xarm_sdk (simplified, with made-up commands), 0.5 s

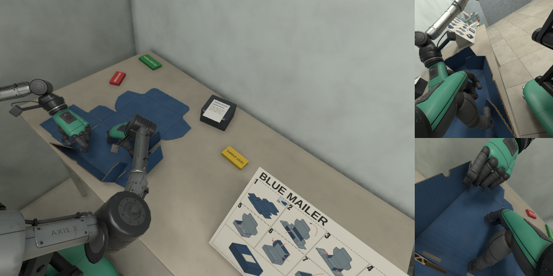R 486 -33 15, 1 3 -100, 1 100 3, 96, tips 16 -12 122, 21 106 124, 4 108 125, -13 107 122, -28 105 102. L 378 58 52, -15 -14 -98, -6 99 -13, 27, tips 16 -17 106, 16 -76 107, 6 -44 74, -10 -40 66, -22 -39 60. Base. Camera 136 -512 775, 59 25 -76, 52 -84 13
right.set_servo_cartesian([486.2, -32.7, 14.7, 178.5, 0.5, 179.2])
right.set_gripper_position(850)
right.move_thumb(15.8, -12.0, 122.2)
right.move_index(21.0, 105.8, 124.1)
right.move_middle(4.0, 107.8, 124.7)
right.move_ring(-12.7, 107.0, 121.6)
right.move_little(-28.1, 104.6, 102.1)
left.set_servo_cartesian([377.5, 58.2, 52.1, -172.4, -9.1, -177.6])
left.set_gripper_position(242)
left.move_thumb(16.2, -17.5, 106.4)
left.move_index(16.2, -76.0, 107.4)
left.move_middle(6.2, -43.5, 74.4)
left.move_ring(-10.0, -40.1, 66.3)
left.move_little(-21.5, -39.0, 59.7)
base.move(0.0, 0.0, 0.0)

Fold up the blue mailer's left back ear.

right.set_servo_cartesian([483.0, -32.7, 1.3, 179.1, -0.2, 179.8])
right.set_gripper_position(786)
right.move_thumb(11.7, -7.1, 123.1)
right.move_index(21.3, 106.0, 123.6)
right.move_middle(5.0, 106.8, 126.7)
right.move_ring(-12.8, 106.9, 121.7)
right.move_little(-27.9, 103.8, 102.5)
left.set_servo_cartesian([379.9, 67.4, 94.0, -172.2, -5.9, -177.6])
left.set_gripper_position(239)
left.move_thumb(15.7, -17.0, 106.5)
left.move_index(16.1, -76.2, 107.5)
left.move_middle(6.2, -43.5, 74.8)
left.move_ring(-10.0, -40.2, 66.4)
left.move_little(-21.3, -39.0, 59.7)
base.move(0.0, 0.1, 0.0)
